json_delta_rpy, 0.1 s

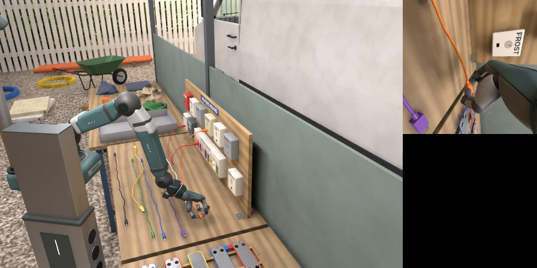R 43 -585 58, -49 -41 -77, 65 -76 -1, 3, tips 18 33 106, 19 58 107, 7 45 62. Base. Camera -1081 -852 964, 89 20 -40, 20 -98 -4

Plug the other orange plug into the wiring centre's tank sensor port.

{"arm": {"position": {"x": 16.1, "y": 14.4, "z": 8.7}, "rotation": {"roll": 0.1, "pitch": 0.6, "yaw": 1.8}, "grip": 0.00}}
